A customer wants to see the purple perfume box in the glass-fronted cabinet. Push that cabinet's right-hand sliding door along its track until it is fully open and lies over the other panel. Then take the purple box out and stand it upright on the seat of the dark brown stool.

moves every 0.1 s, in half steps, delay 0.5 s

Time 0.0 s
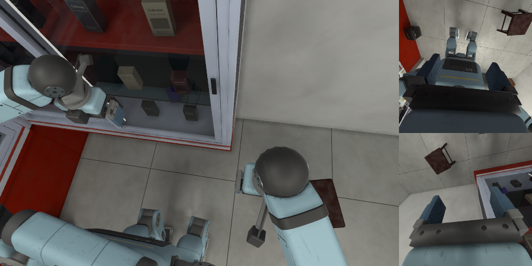C568 R525635271500600500401500516094e552615178 L426630316500600500599500484094e333600284

hold
R500502500 L500502500
R500506500e500506500 L500506500e500506500
R500514500e500514500 L500514500e500514500
R500520500e500520500 L500520500e500522500
R500526500e500526500 L500524500e500526500
R500532500e500532500 L500530500e500532500
R500538500e500538500 L500538500e500538500
R500542500e500542500 L500544500e500542500
R500548500e503544500 L500548500e499544502
R500550500e504544501 L500550500e497544503
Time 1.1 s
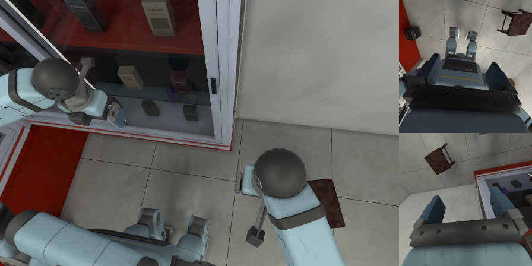C568 R524638271500600500401500516094e552618178 L426633316500600500599500484094e332603285

R502546501e503542500 L500548500e499542502
R500540500e500540500 L500542500e500540500
R500538500e500540500 L500536500e500540500
R500538500e500540500 L500538500e500540500
R500540500e500540500 L500540500e500540500
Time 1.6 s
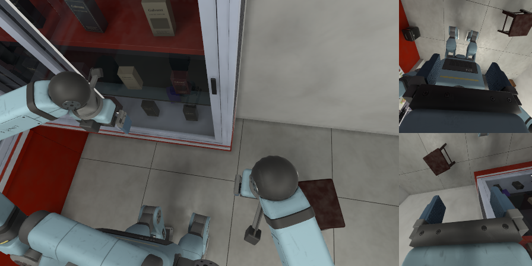C568 R524651271500600500401500516094e553631178 L426645316500600500599500484094e332616285

R500538500e498540499 L500538500e501540498
R500540500e500540500 L500540500e501540498
R500542500e500542500 L500542500e500540500
R500542500e500540500 L500540500e500542500
R500542500e500542500 L500542500e499542502
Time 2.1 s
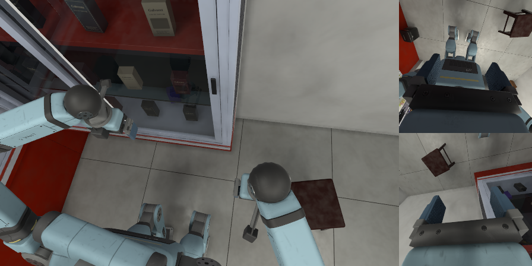C568 R525661271500600500401500516094e553640178 L426656316500600500599500484094e332625285

R500540500e500540500 L500542500e500542500
R500538500e500540500 L500540500e500540500
R500538500e500540500 L500538500e500540500
R500542500e500542500 L500542500e500540500
R500542500e500542500 L500542500e500542500
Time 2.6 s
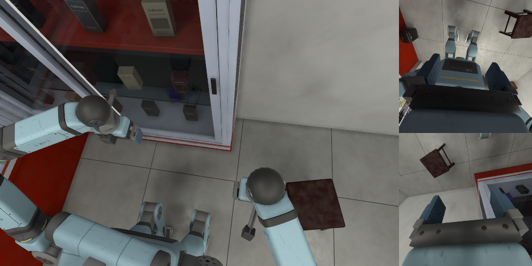C568 R525674271500600500401500516094e553654178 L426668316500600500599500484094e332639285

R500540500e500540500 L500538500e500542500
R500542500e500540500 L500540500e500540500
R500542500e500540500 L500542500e500540500
R500540500e500540500 L500540500e500540500
R500538500e500540500 L500538500e500540500
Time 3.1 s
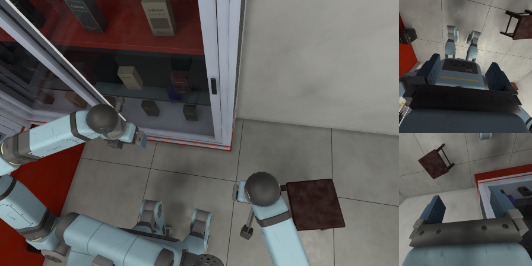C568 R524685271500600500401500516094e553665178 L426680316500600500599500484094e332650285

R500540500e500540500 L500540500e500540500
R500540500e500540500 L500540500e500540500
R500540500e500540500 L500542500e500540500
R500538500e500540500 L500538500e500540500
R500540500e500540500 L500538500e500540500
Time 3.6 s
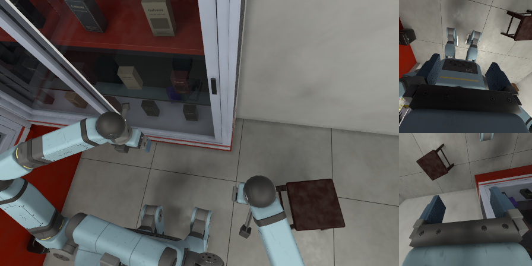C568 R525696271500600500401500516094e553676178 L426691316500600500599500484094e332661285

R500540500e500540500 L500540500e500540500
R500540500e500540500 L500542500e500540500
R500538500e500540500 L500538500e501540498
R500540500e500540500 L500540500e501540498
R500540500e500540500 L500540500e500540500
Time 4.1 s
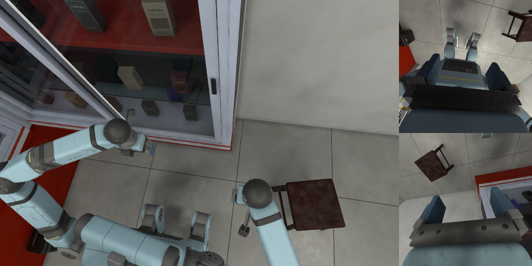C568 R525707271500600500401500516094e553688178 L426702316500600500599500484094e332672285

R500542500e500540500 L500542500e499540502
R500538500e500540500 L500538500e500540500
R500538500e500540500 L500538500e500540500
R500540500e500540500 L500540500e500540500
R500538500e498540499 L500538500e500540500
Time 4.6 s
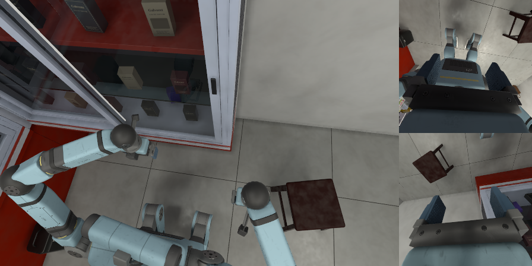C568 R524718271500600500401500516094e553699178 L426713315500600500599500484094e332683285

R500532500e496538499 L500532500e503540497
R500526500e494532500 L500526500e503534497
R500520500e497522500 L500520500e501524498
R500514500e500514500 L500512500e500512500
L500506500
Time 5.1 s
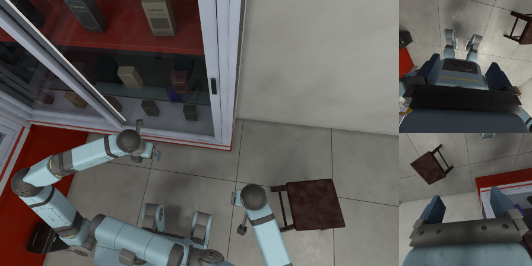C568 R524728271500600500401500516094e553708178 L426723315500600500599500484094e332692285

hold
hold
hold
R498516506506502508500e530526505 L506498502504500498495
R497534513511506518500e559554509 L514492505510500495490
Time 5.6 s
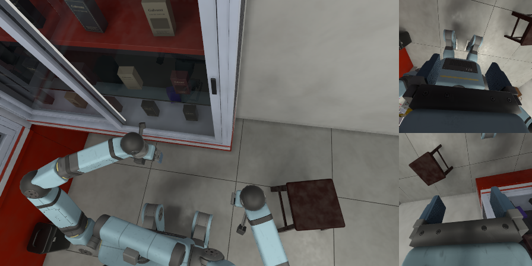C568 R525735271500600500401500516094e552715178 L426730316500600500599500484094e333700284

R497552519518508529500 L527484505515502495500
R492564525521512540500 L533480508519502493487
R484568531522514548500 L535478509524502491500
R481570537521514552500 L536476513526502491495
R479568540516514554500e565612514 L536476513527502494500
R476566543512512556500e558614522 L538476512527502494495
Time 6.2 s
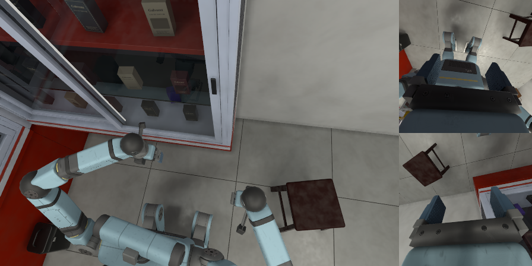C568 R524740273491599506402490519094e562725179 L428728316502600505599498484084e334699283

R471560546511514557500e553620528 L536476510527502494500e520492489
R466556548509514556500e546624532 L536476513525502493495e518498500
R464554551507514556500e532610530 L536476513525502493500e520498499
R461550551507516556500e518576521 L535476515527500494495e523500498
R457548553505518555500e511552518 L536476513527502494500
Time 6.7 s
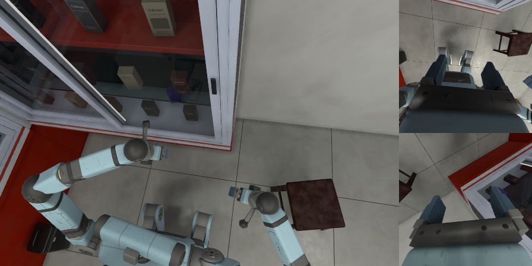C568 R519759283450582527421444524094e580754182 L438722319509596527598496481070e340697278

R454546556505520555500 L536476513525502495496
R453544557504522554500 L537476516525502495500
R450540557502522552500 L539476516527504494495e524498497
R446538559501524551500 L538474517527504494500
R442538561499526550500 L538476520525504495495
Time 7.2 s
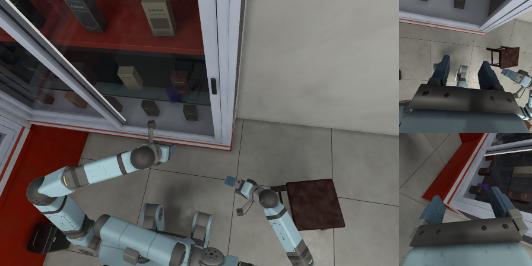C568 R509773296420543542465410526094e588779190 L448715322516585550598495479060e346696277

R437534557500526548500 L541476520525504495500
R434530557499526547500 L541474520527506494495
R429528557496526544500e476558612 L541474523525506493500
R423528558493528542500e460572625 L544474525525508493495
R420530558490528539500e440586633 L549474529527508494500
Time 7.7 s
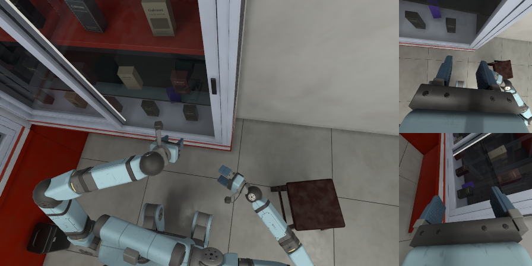C568 R495785312420500559519405526094e590803207 L459708327521570568597495474045e354695275

R417526558487526539500e421590633 L550476531528508492495
R412522558483526538500e400590633 L553474533526510491500
R416518551480524535500 L549474532524512491500
R447514531486514522500 L531486519515508495500e518518529
R482506511495506506500 L510496506e499524550
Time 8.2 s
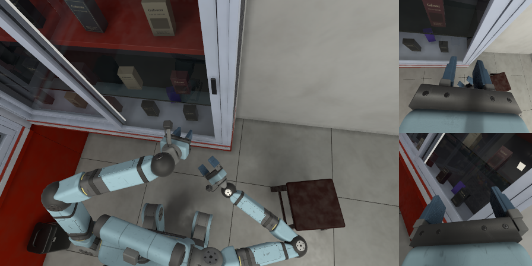C568 R475793328443472577562424518094e580825239 L471701333529550581595497468036e363696273

Le493528557
L499500502e495532557
Le500536558
R484502510495504506500 L512494508504502498495e509534548
R445508529483514522500 L533484523515508495500e526524525
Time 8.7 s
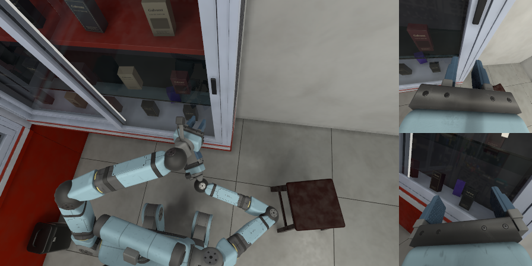C568 R457797340466470589584447514094e561841263 L483695340538533587592498460031e370698276

R417510544472520532500 L551478536521512492500
R408510545467522535500 L555478540522512490500
R412508540465520534500 L553478536522512490500
R417506534467518529500 L546478532521512492500
R424504529470518525500 L542482528517512493500
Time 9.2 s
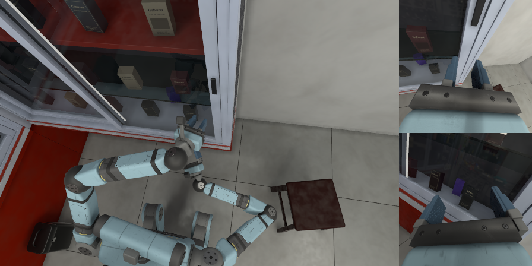C568 R453797342471472591586451512094e552845270 L484694342540529587591498459031e371708292

R436504524473516522500 L537486524514512493500
R447502518477512517500 L530488521511510494500
R458502514483508514500 L521492516510506495500
R470502511486506509500 L515492510507504495500
R481502507492504506500 L510494506505504497500
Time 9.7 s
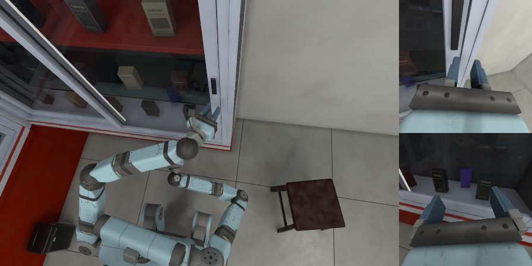C568 R430800353494496600598482505094e513853289 L499688351551509585586499449026e382714293

R489500504496502505500 L507498504
hold
hold
hold
L498488511
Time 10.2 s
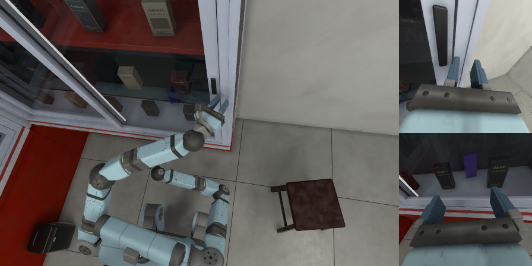C568 R418800358503513599600496497094e495853294 L505685356557499582582500443026e387717294

L496478523
L499484523
L501494517
L502498515
L500498516e509514511
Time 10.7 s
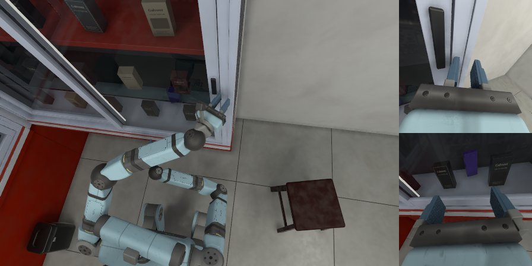C568 R417800358504514599600498497094e494853294 L506684356558498582582500442026e388718294

L498498514e504514514
L494498516e497510513
L488498516501500498500
R499504502 L483498517
L477500517501498498500
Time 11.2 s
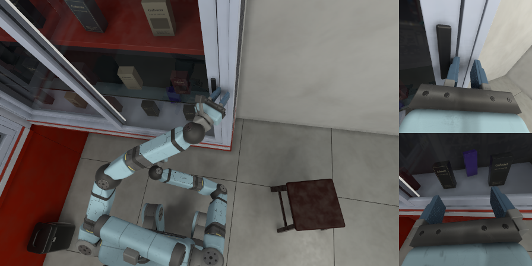C568 R417800358504514599600498497094e494853294 L505682361558499582582500442026e391721295

L466500518500496500500
L448500521500494500500
L429500523500492500500
L411500526500490500500
L398500528500488500500
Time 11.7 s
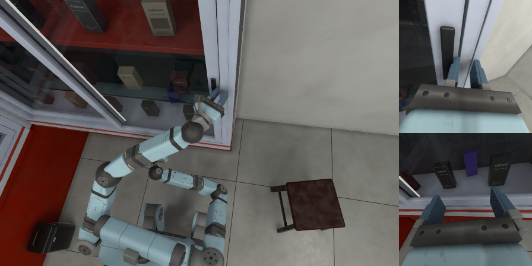C568 R417800358504514599600498497094e495853294 L504681362558499581581500442024e388721298

L389500530500488500500
L385500532500488500500
L383500531500488500500
L383500531500488500500
L383500531500488500500
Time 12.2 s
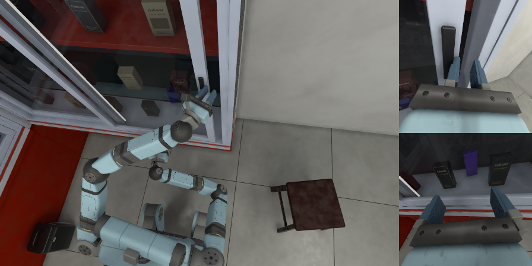C568 R417800358504514599600498497094e495853294 L489681364554499584584500446024e370716302

L383500531500490500500
L383500531500490500500
L382500529501488498500
L380500531501488498500
L380500531500488500500
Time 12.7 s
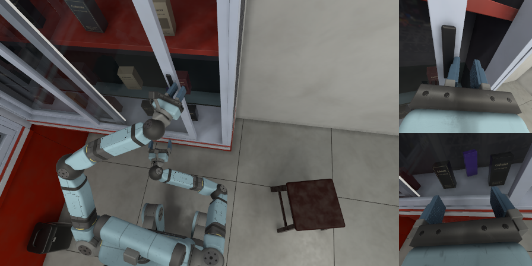C568 R417800358504514599600498497094e495853294 L460682370545499589589500455024e345714304

L380500531500488500500
L382500529500488500500
L382500529500488500500e426516481
L382500529500488500500e431518479
L382500529500488500500e431522482
